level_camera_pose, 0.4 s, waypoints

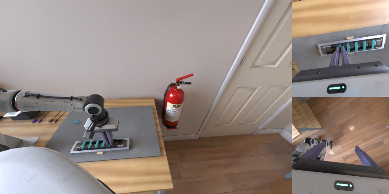R 463 266 -53, 0 100 0, 85 0 -52, 128. L -189 512 288, 0 100 0, -100 0 -7, 9. Base. Head 31 37. Camera 559, 0 60 80, 100 0 0
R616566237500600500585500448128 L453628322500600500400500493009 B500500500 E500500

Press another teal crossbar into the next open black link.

L453628322500600500400500493024 B499500500
